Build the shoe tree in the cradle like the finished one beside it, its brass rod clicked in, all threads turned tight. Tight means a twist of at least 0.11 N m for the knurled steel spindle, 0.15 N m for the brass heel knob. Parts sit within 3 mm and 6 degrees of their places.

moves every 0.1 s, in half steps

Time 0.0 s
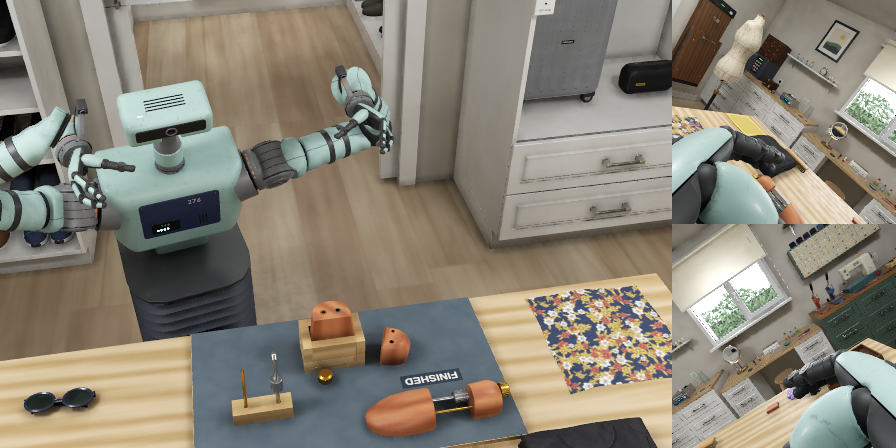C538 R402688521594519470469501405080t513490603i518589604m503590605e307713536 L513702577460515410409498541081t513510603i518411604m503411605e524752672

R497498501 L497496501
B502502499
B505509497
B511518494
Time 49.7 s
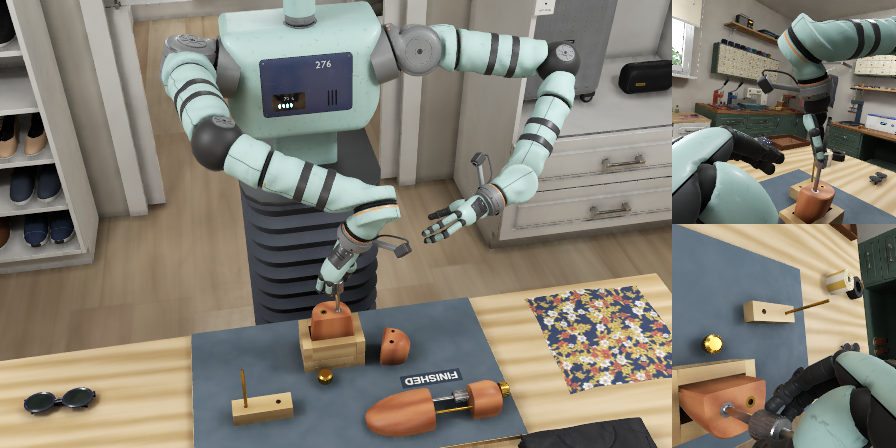C538 R501735505500589545424529442019t512523605i521555606m506554605e450666520 L546727538413548505521528594081t513510603i518411604m503411605e617677613

Rt500498500i500502500m500502500
Rt500497500i500503500m500503500
Rt500493500i500508500m500507500
Rt500495500i499507500
R496496501i499504500
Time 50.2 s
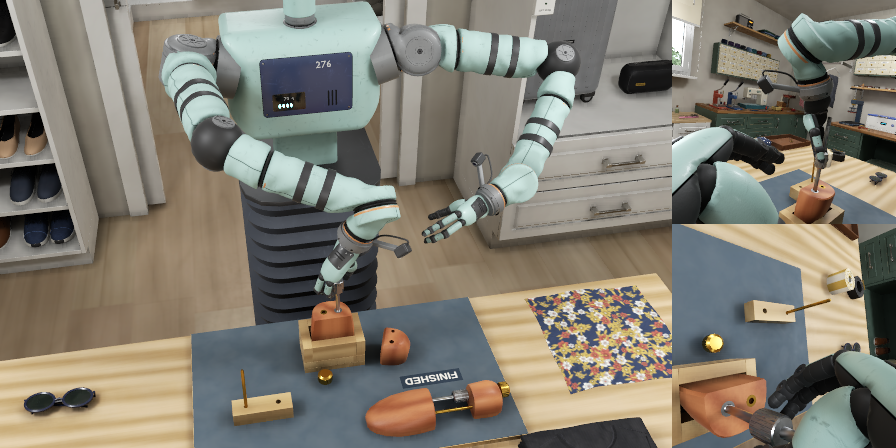C538 R501735505500589545424529442031t512517604i521562606m506561605e450667520 L546727538413548505521528594081t513510603i518411604m503411605e617677613

Ri499500500
R498498502500484500500
R500498502500458502500
R501496504500430502500
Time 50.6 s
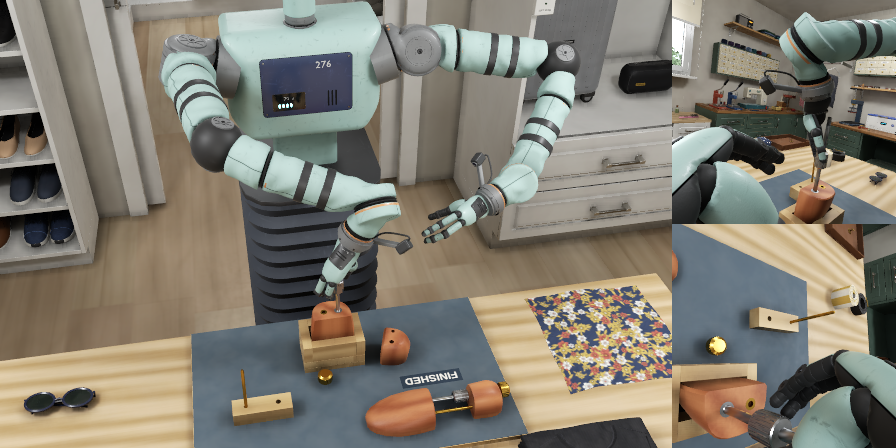C538 R500735505493589545433529431033t512516604i520562606m506562605e450667520 L546727538413548505521528594081t513510603i518411604m503411605e617677613

R505496507499406504500
R505498507499394504500e472542495
R501498508499392504500
R499498508499392504500
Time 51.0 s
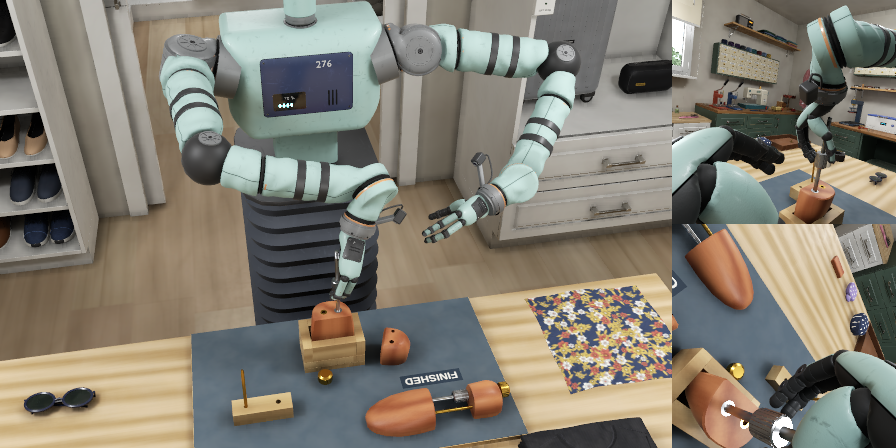C538 R501735506464589529490528404033t512516604i520562606m506562605e444674519 L547727538413548505521528594081t513510603i518411604m503411605e617677613

R499498508499390506500
R498498510499390506500
R496498509499390504500
R494498509499390504500
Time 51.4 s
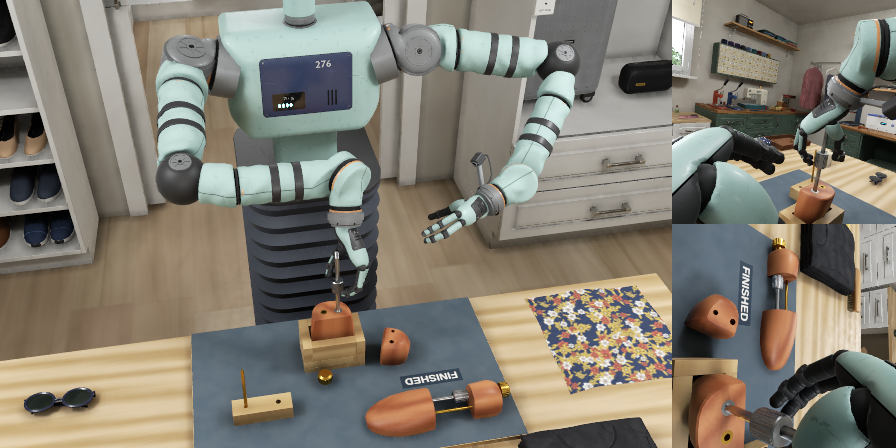C538 R501735506453587486571528436033t512516604i520562606m506562605e431685518 L546727538413548505521528594081t513510603i518411604m503411605e617677613

R493498507499390506500
R491500506499392506500
R489500504499390506500e444514508
R489498502499390506500e452510508
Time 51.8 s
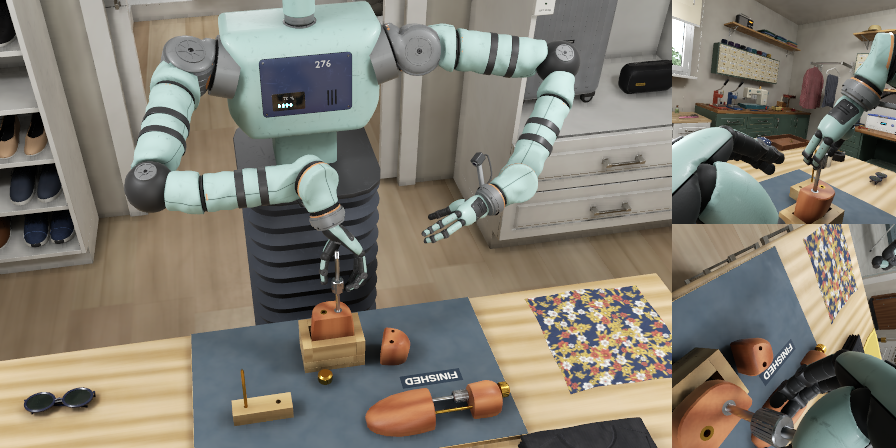C538 R500735506477585453594532511033t512516604i520562606m506562605e416689520 L546727538413548505521528594081t513510603i518411604m503411605e617677613

R489498502501390506500e464502506
R490498500501390506500e481498503 L498496502
R492498499499390504500e496500501
R492498497499390504500e513500498
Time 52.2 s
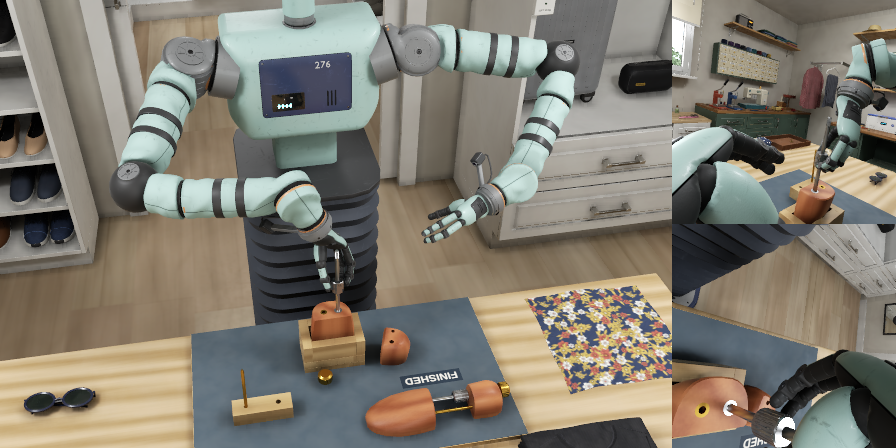C538 R500735506517585450554535577033t512516604i520562606m506562605e411689521 L546727538413548505521528594081t513510603i518411604m503411605e617677613

R492496497499390506500e532496494
R494496497499388506500
R495498495499390504500
R497498495499400504500
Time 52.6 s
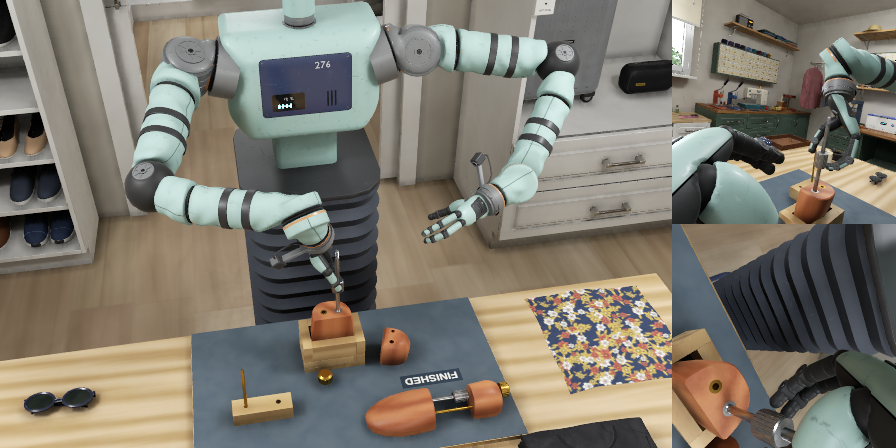C538 R500735506544586473486536592033t512516604i520562606m506562605e420688519 L546727538413548505521528594081t513510603i518411604m503411605e617677613

R498496498497418504500
R498496500497446504500
R496498501500476502500
R496496501
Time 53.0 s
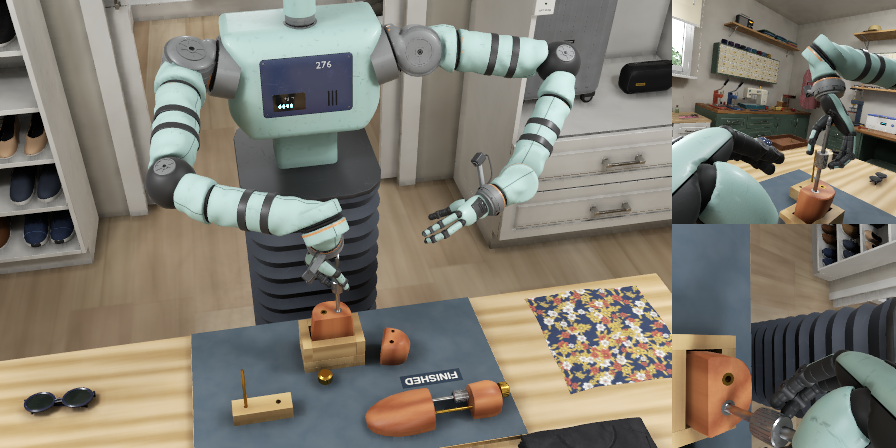C538 R500735506550587499440535572033t512516604i520562606m506562605e428686518 L546727538413548505521528594081t513510603i518411604m503411605e617677613

hold
hold
hold
hold
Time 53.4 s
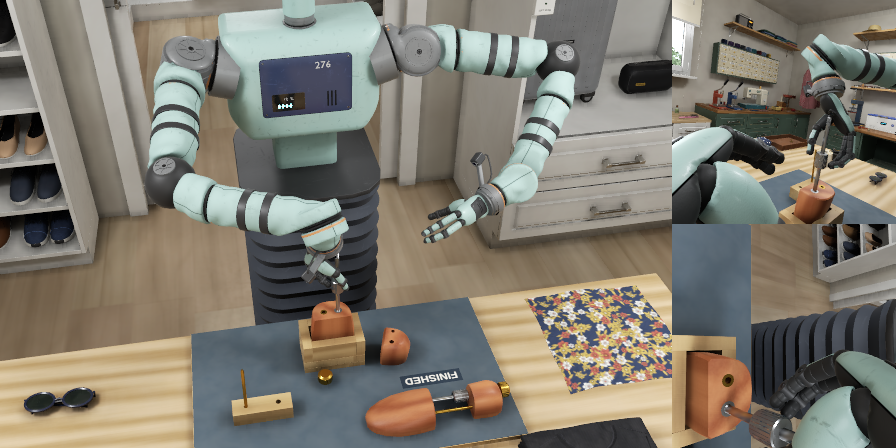C538 R500735505550587499440535572033t512516604i520562606m506562605e428685518 L546727538413548505521528594081t513510603i518411604m503411605e617677613

R500498502
R498498502
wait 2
R498498502
Rt501503500i500496500m500497500
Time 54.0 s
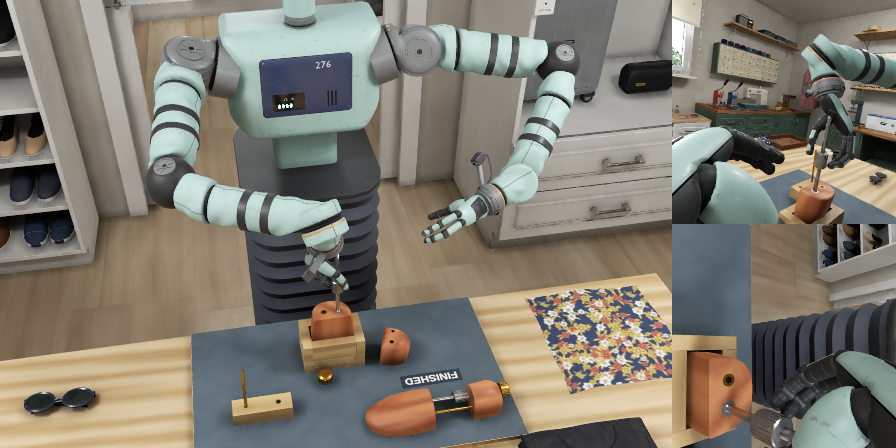C538 R500735505550587499440535572033t512516604i520562606m506562605e428685518 L546727538413548505521528594081t513510603i518411604m503411605e617677613

Rt501509500i500494500m500492500
Rt500505500i500494500m500490500
Rt500504500i500494500m500495500
Rt500504500i500498500m500496500
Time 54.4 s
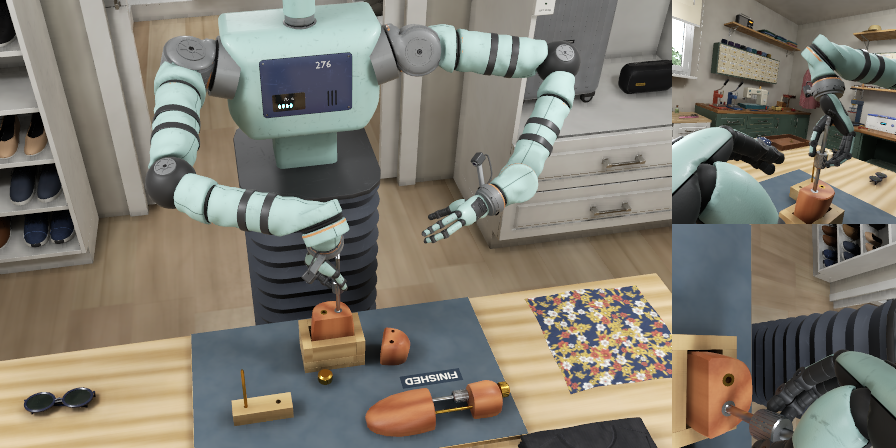C538 R500735505550587499440535572021t513522605i520556606m506555605e428686518 L546727538413548505521528594081t513510603i518411604m503411605e617677613

Rt500507499i500495499m499497499
Rt502522492i499488496m499489495
R498498502498500500500t504534483i497481492m499483491
R496498501498504500500t503529486i497483494m499486493
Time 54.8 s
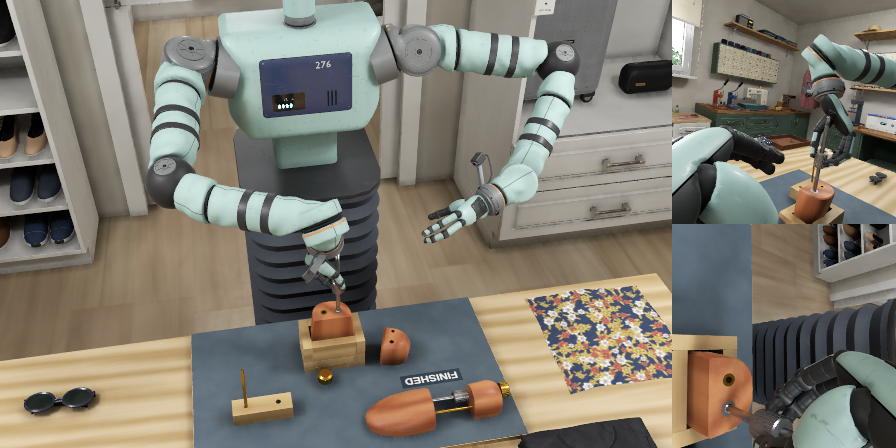C538 R500735505550587499440536572015t514525604i520554605m505553605e428686518 L546727538413548505521528594081t513510603i518411604m503411605e617677613

R495498503500526498500t501522491i498488496m499490495
R497498506500554498500t500521491
R499498506499578496500t500517494i499490497m500492497
R499498508499596494500t500516495i499491497
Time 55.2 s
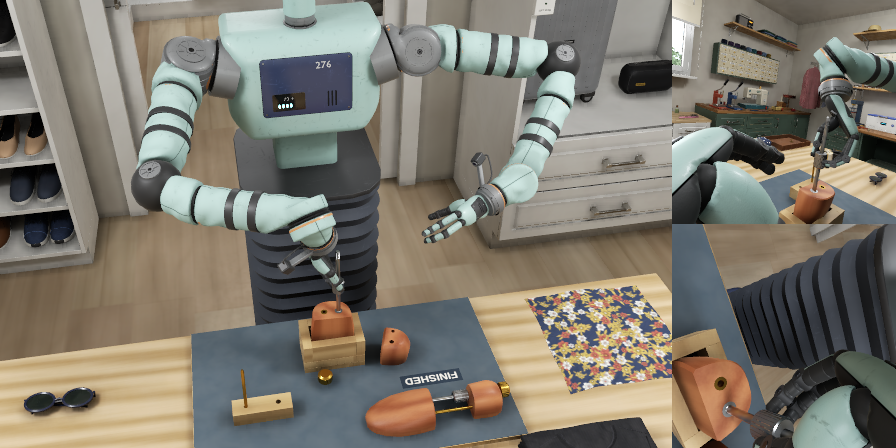C538 R500735505545586475480536591016t513524604i520554605m504553605e421687519 L546727538413548505521528594081t513510603i518411604m503411605e617677613

R499496508501602494500t501518494
R501498506501604494500t501520492i499490496m500491496
R503498505501604496500t501522491i498489496
R505498505501604496500t501523491m500490495
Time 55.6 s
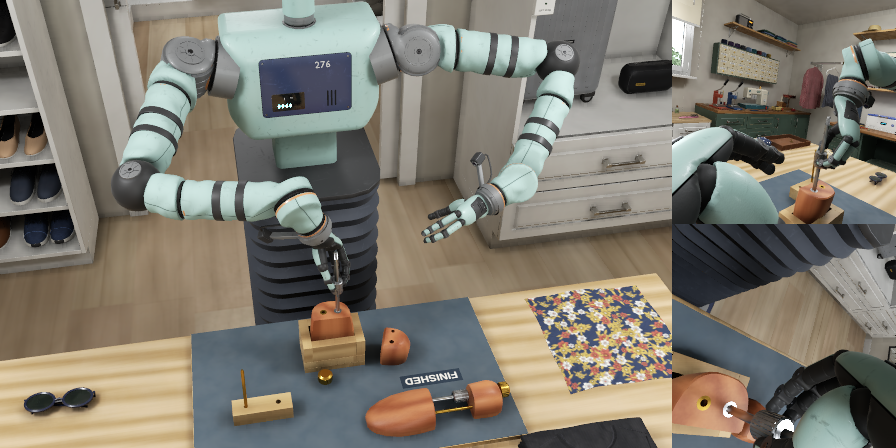C538 R500735506516585450553535577016t513524604i520554605m504553604e412688520 L546727538413548505521528594081t513510603i518411604m503411605e617677613

R506498503499602494500t502526489i498487496m500488495e498498500
R504496503499602494500t502528487i498486495m500487494
R504496503501604496500
R504496499501604496500t502527488
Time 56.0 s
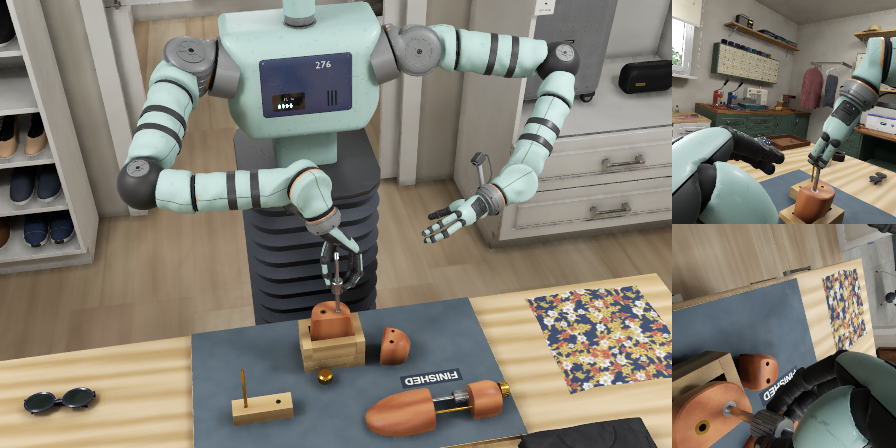C538 R500735506478585453593533516016t513525604i520554605m504553605e415687519 L546727538413548505521528594081t513510603i518411604m503411605e617677613

R502496498501604496500e550498495
R502496498501604496500t501523491i499488496m501489495
R501498496499604496500t500518493i499490497m501491496
R499498496499604496500t500520493i498489497m500490496
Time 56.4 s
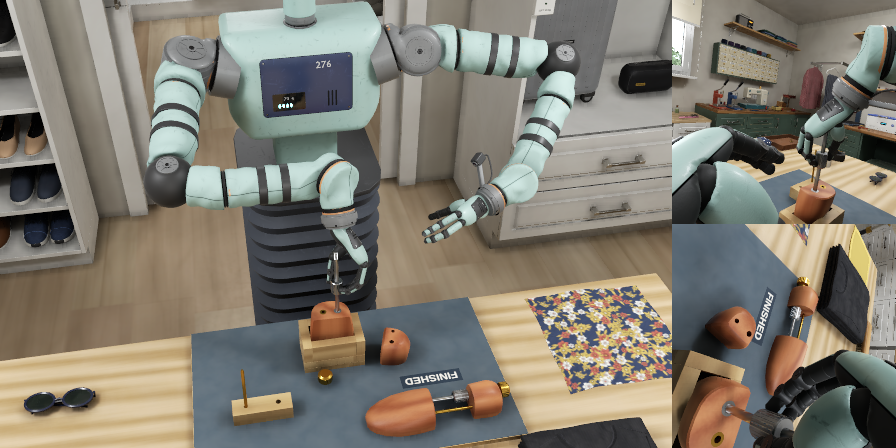C538 R501735505454587481577529444016t513524604i520554605m505553605e427685518 L546727538413548505521528594081t513510603i518411604m503411605e617677613

R498498498501604496500t501522491
R497498495501604496500t501523491i498488496m500489495
R495496495501604494500
R494496497501604494500t501524490
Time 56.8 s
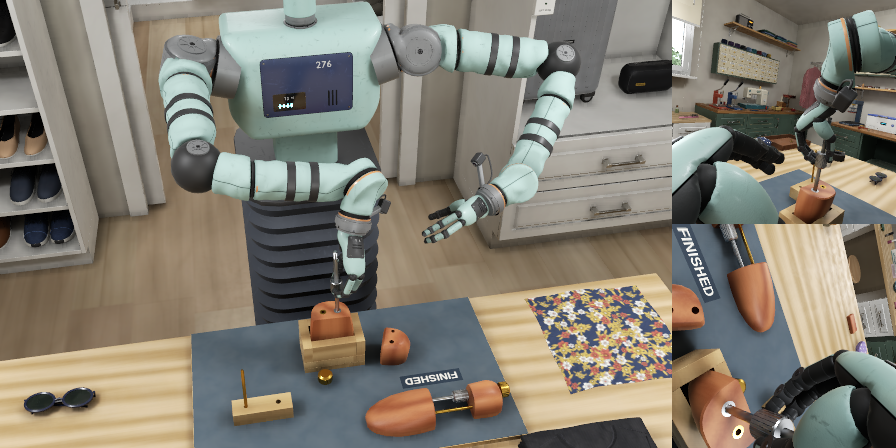C538 R501735505455588515523528407016t513525604i520554605m505553605e440677518 L546727538413548505521528594081t513510603i518411604m503411605e617677613

R494498497501604496500
R494498499501602496500
R492496501501602496500t501525490i497488496m499488495
R492496501501600494500i497487496e515482505
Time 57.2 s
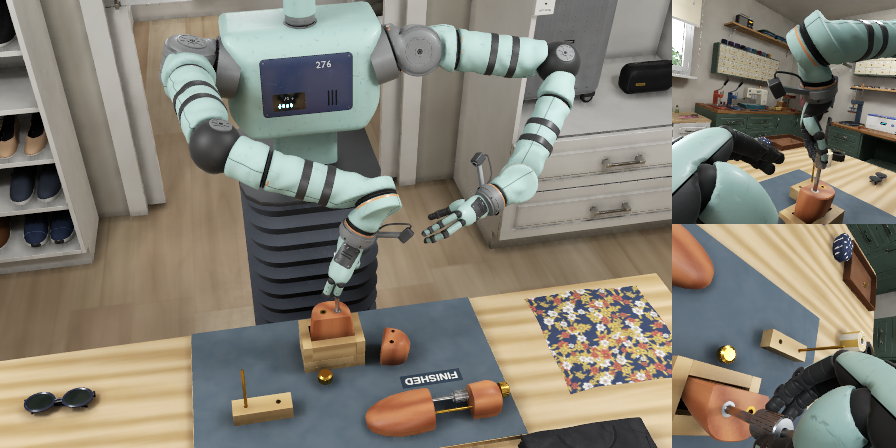C538 R500735505487589543443529423016t513525604i520554605m505553605e449668520 L546727538413548505521528594081t513510603i518411604m503411605e617677613

R492498501501586494500
R493496503501566496500
R495496503500536498500
hold
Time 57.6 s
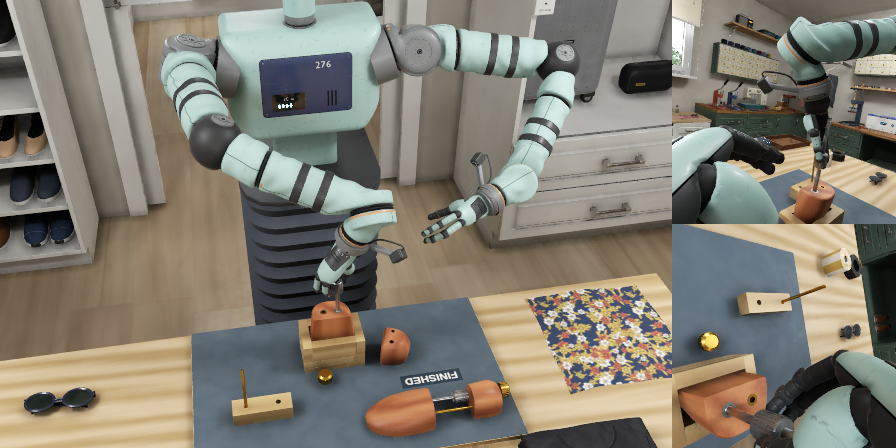C538 R500735505507589545418530452016t513525604i520554605m505553605e450665520 L546727538413548505521528594081t513510603i518411604m503411605e617677613

Rt501523491i498488496
hold
Rt501518494i499491497m500491497
Rt500506498i500497499m500497499
Rt500499500i500501500m500501500
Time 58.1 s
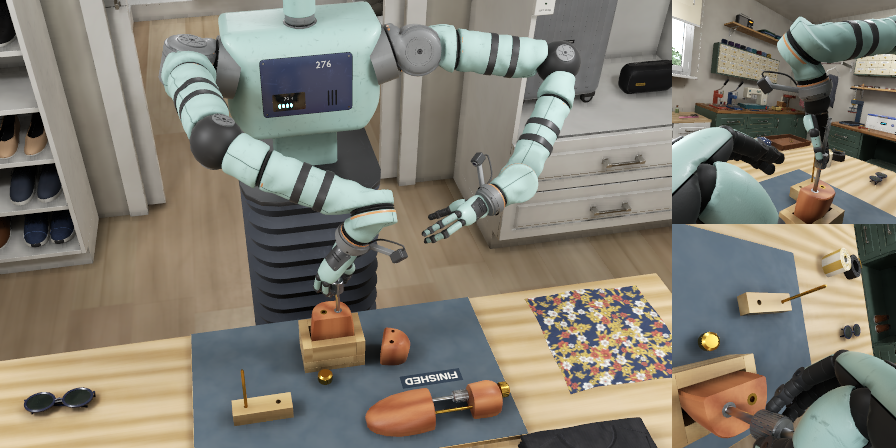C538 R501735505507589545418530452018t513524604i520555605m505553605e450665520 L546727538413548505521528594081t513510603i518411604m503411605e617677613

Rt500499500m500502500
Rt500499500i500502500m500502500
Rt500498500i500502500m500503500
Rt500494500i500506500m500506500
Rt500494500i500507500m500506500
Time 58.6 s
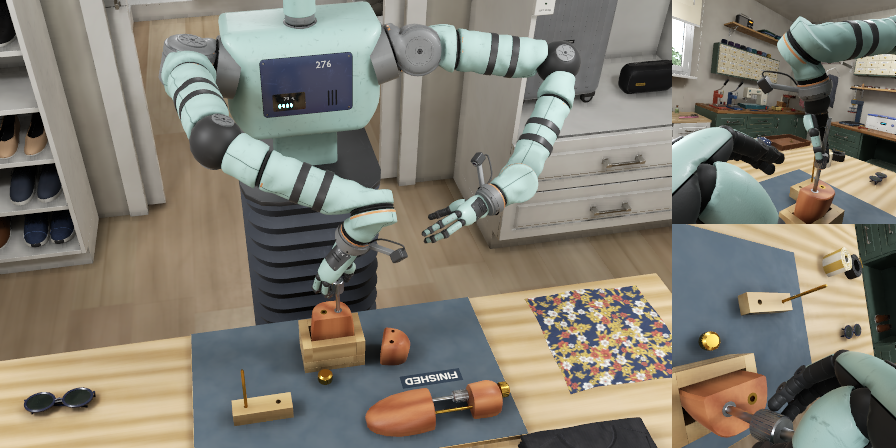C538 R501735505507589545418531452027t513519604i520560605m505559605e449665520 L546727538413548505521528594081t513510603i518411604m503411605e617677613

Ri500504500
hold
R496498501500496500500
R498498502500474502500
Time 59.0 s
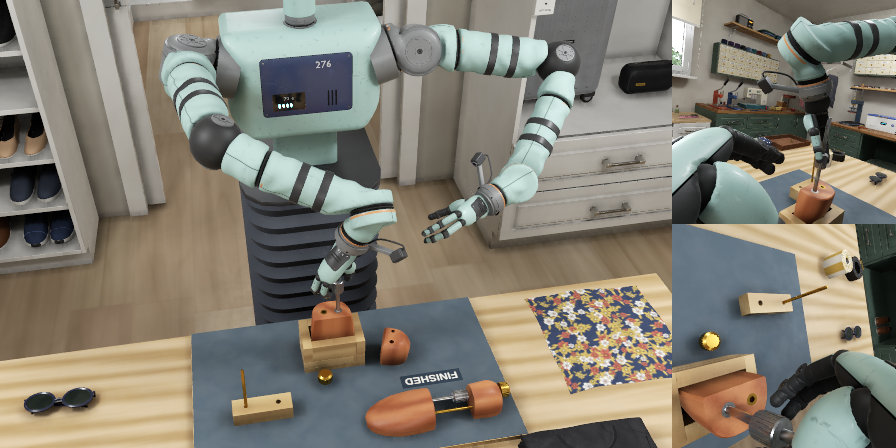C538 R500735505505589545420531448033t513516604i520563605m505562605e449666520 L546727538413548505521528594081t513510603i518411604m503411605e617677613

R502496502500446502500
R503496505500420502500
R503498507499402504500
R503498507499396504500
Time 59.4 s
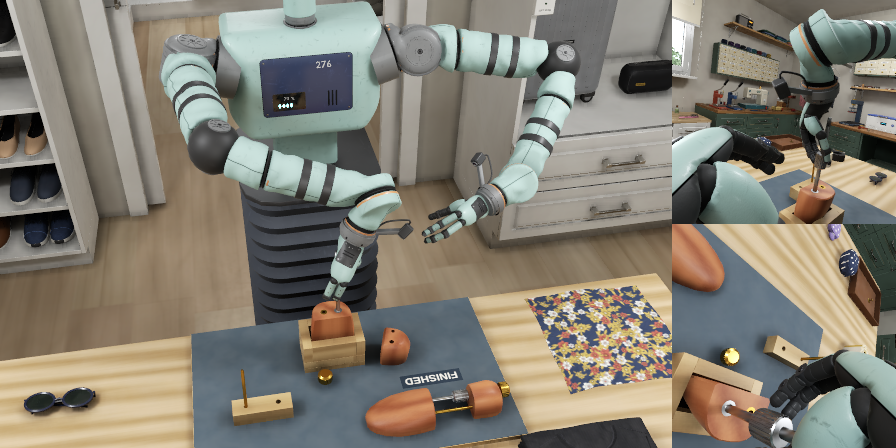C538 R501735505474589538467529410033t513516604i520563605m505562605e448668520 L546727538413548505521528594081t513510603i518411604m503411605e617677613

R503498507499394504500
R501498508499394504500
R499498508499394504500e446552494
R499498508499394504500e442554498
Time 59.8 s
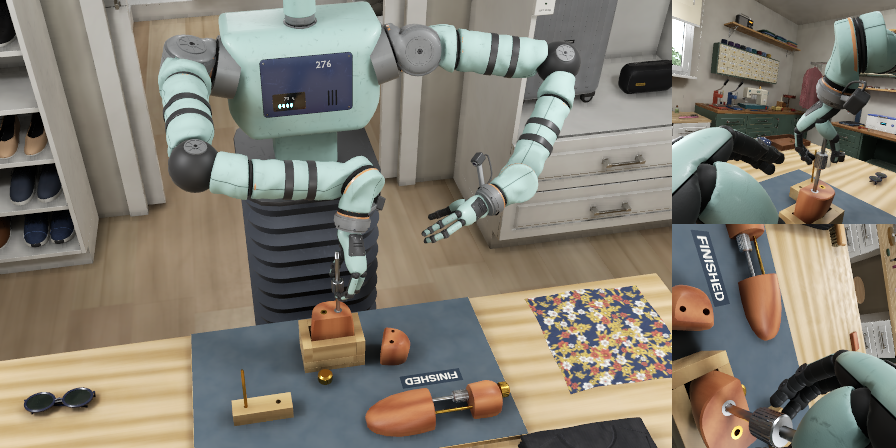C538 R501735506452588506543529414033t513516604i520563605m505562605e439676518 L546727538413548505521528594081t513510603i518411604m503411605e617677613

R496498509499394504500e439544499
R494498509499394504500
R492500509499394504500
R493498507499394504500
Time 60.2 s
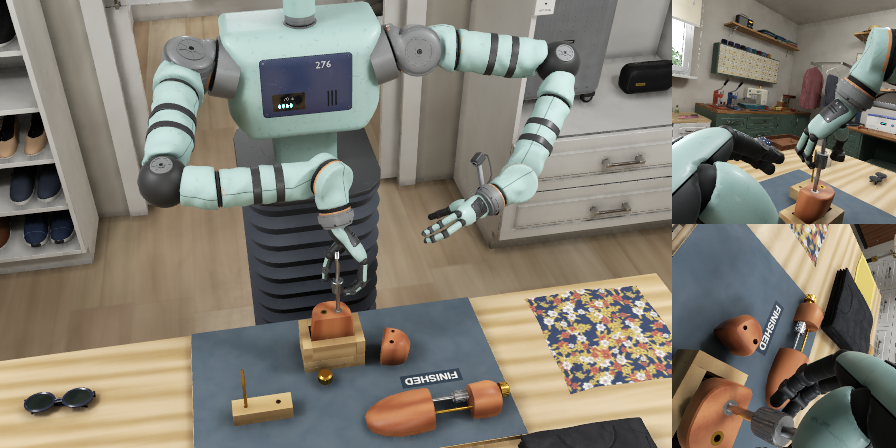C538 R500735506459586472588530463033t513516604i520563605m505562605e425685518 L546727538413548505521528594081t513510603i518411604m503411605e617677613

R491498504499394506500
R491498504499394506500
R491498503499394504500
R490498500499394504500
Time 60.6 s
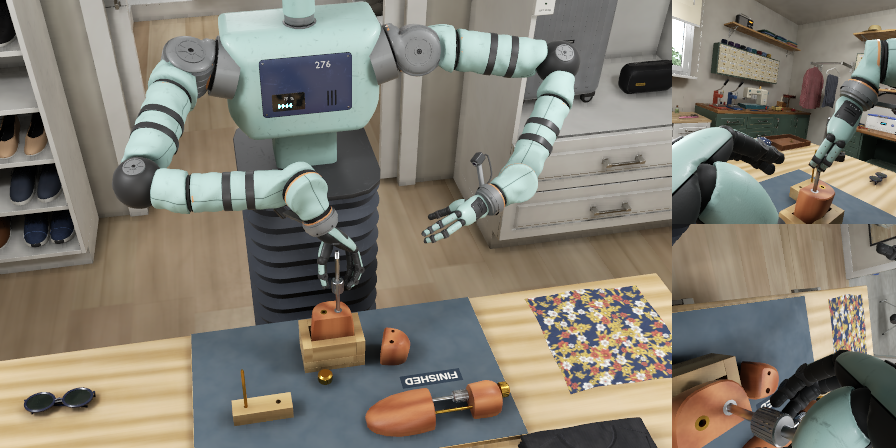C538 R500735506490585448586533538033t513516604i520563605m505562605e413686520 L546727538413548505521528594081t513510603i518411604m503411605e617677613

R490498500499392504500
R490498498499392504500e502508502
R492498497499394506500e518508499
R494498497499394506500
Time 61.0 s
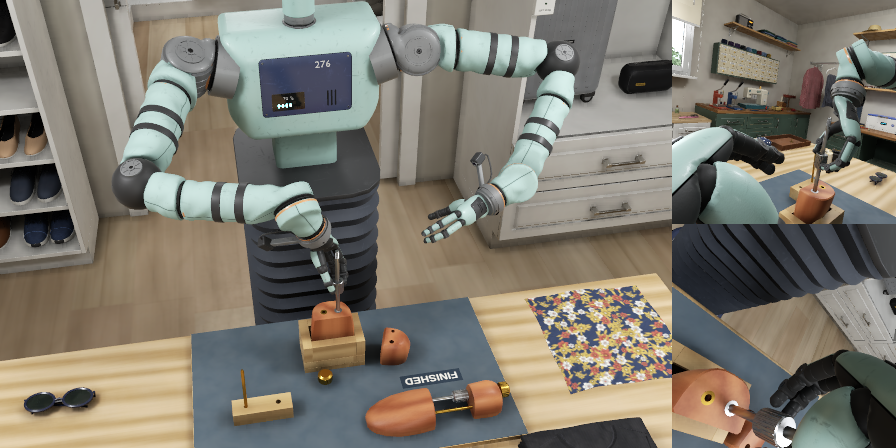C538 R500735506528585456530536588033t513516604i520563605m505562605e413687520 L546727538413548505521528594081t513510603i518411604m503411605e617677613

R494498497499396504500
R497496495500410502500
R496496497500432502500
R496496501498462502500
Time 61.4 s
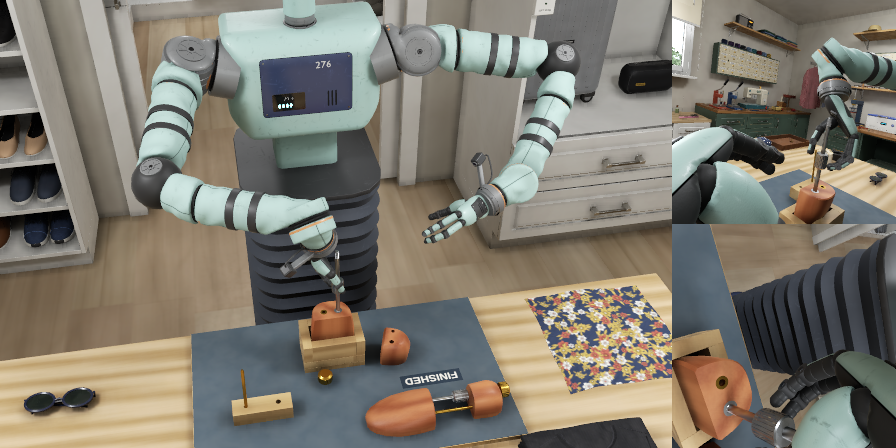C538 R500735505548586485464536586033t513516604i520563605m505562605e422686519 L546727538413548505521528594081t513510603i518411604m503411605e617677613

hold
hold
hold
Rt500502500i500497500m500498500
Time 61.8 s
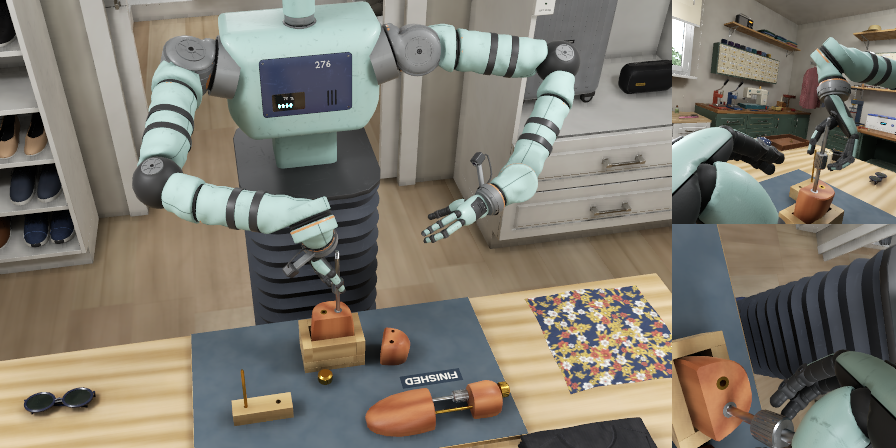C538 R500735505549586485462536585033t513516604i520562605m505562605e422685518 L546727538413548505521528594081t513510603i518411604m503411605e617677613

Rt500508500i500492500m500492500
R500496502t500504500i500497500m500498500
Rt501516496i499493498m500493498
Rt500502500i500499500m500497500
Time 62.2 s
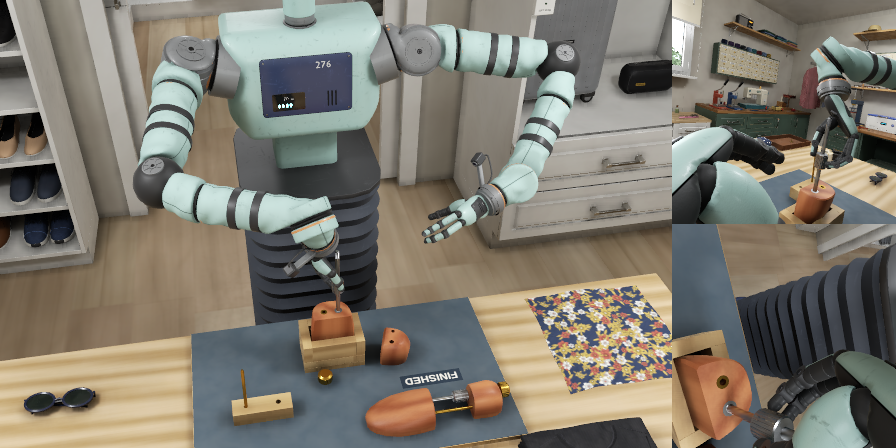C538 R500735505548586485463536585019t513525603i520557605m505556604e422685518 L546727538413548505521528594081t513510603i518411604m503411605e617677613

Rt500498501i500501500m500496501
Rt500505499i500497499m500498499
R496498501500504500500t502522492i499489497m500492496
R497498504500528498500t502524491i499488497m500490495
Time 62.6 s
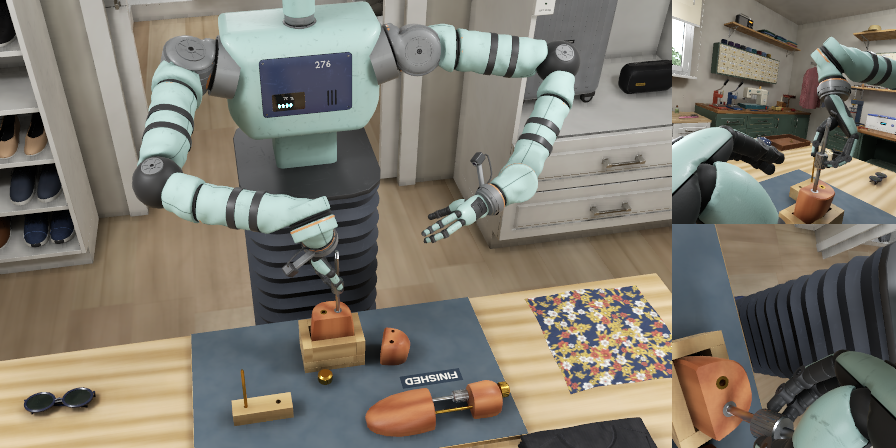C538 R500735505548586483467536587017t513525603i520555604m505555604e422685518 L546727538413548505521528594081t513510603i518411604m503411605e617677613

R499498506500556498500t502523491
R499498506501582496500t502524490i498488496m499488495
R501498506499602496500t503527488i498487496m499486494
R501498506499610494500t504531485i497485495m499484493
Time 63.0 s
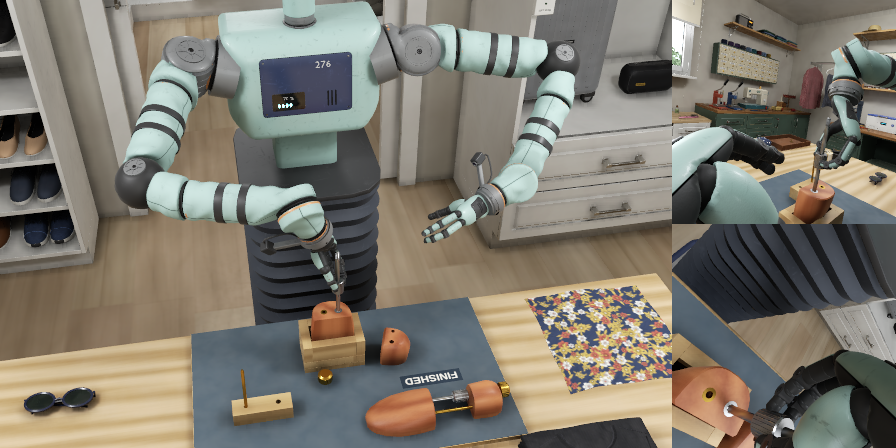C538 R500735506532585459519536591016t513526603i520555605m504554604e414686519 L546727538413548505521528594081t513510603i518411604m503411605e617677613

R503498507499610494500t504534482i497483494m500483492
R505498505501608494500t504533482
R506498501501610494500t504534482i498480493m501481491e511500498
R506498501499610494500t503533483m500482491
